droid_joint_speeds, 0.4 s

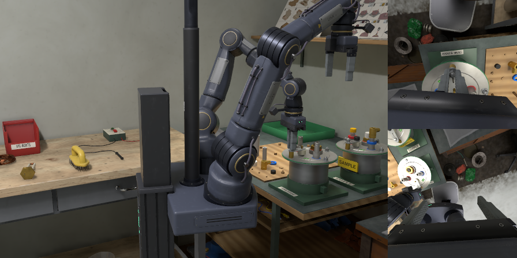R joints -18 17 16 59 -23 114 25, 413 -162 495, 0 0 -100, 0 -100 0, 110. L joints -21 25 14 111 -26 60 -126, 367 53 202, 0 0 -100, -7 100 0, 12. Torso joints 565. Base. Camera -293 -1360 655, 19 95 -25, 98 -20 -1

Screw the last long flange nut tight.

[0.00, 0.00, 0.00, 0.00, 0.00, 0.00, 0.00, 0.00, 0.00, 0.00, 0.00, 0.00, 0.00, 0.00, -0.01, 0.75, 0.000, 0.000, 0.000, 0.000]
